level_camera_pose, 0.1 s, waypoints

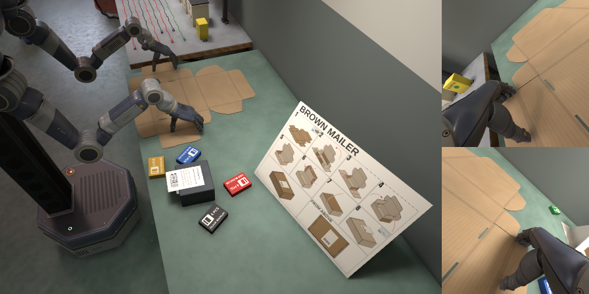R -144 819 786, -8 100 -3, 94 8 33, 89, tips 15 -5 124, 21 99 125, 4 98 125, -13 99 122, -28 99 105. L -278 820 1188, -8 100 -2, -94 -8 -32, 88, tips 15 5 125, 21 -99 125, 4 -98 125, -12 -99 122, -28 -99 105. Base. Camera 838, 0 77 64, 100 0 0
R464705446492600497594508533089t500500500i500500500m500500500r500500500l500500500 L431705547492600498406492468088t500500500i500500500m500500500r500500500l500500500 B500500500

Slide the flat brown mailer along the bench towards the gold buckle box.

R449705441492600498594508532089m500499500 L415705542492600497406491467088i500501501m501501501 B499500500
